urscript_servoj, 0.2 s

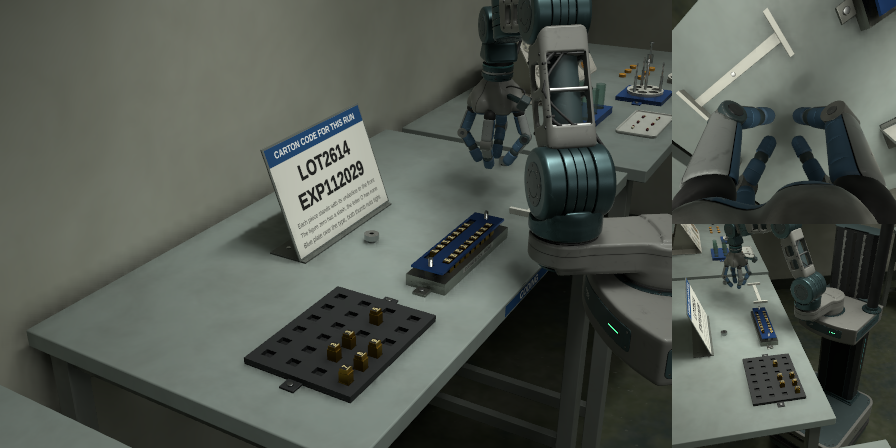R joints 5 85 20 93 -1 67 -60, 227 -415 985, 0 0 -100, 87 -49 0, 39, tips 0 -30 157, 29 0 157, 0 29 157, -29 0 157. Torso joints 578. Base. Camera 706 1186 1604, -9 -90 -42, -99 11 -3
servoj([0.0798, 1.4911, 0.3513, 1.6147, -0.0104, 1.1781, -1.0468])
rq_move(192)
set_thumb([0.000, -0.030, 0.157])
set_index([0.029, 0.000, 0.157])
set_middle([0.000, 0.029, 0.157])
set_ring([-0.029, 0.000, 0.157])
set_torso([0.578])
set_base([0.000, 0.000, 0.0000])

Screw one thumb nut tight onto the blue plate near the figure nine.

servoj([0.2125, 1.3983, 0.4520, 1.4693, 0.0064, 1.2149, -0.9982])
rq_move(191)
set_index([0.030, 0.000, 0.157])
set_ring([-0.030, 0.000, 0.157])
set_base([0.000, 0.000, -0.0003])
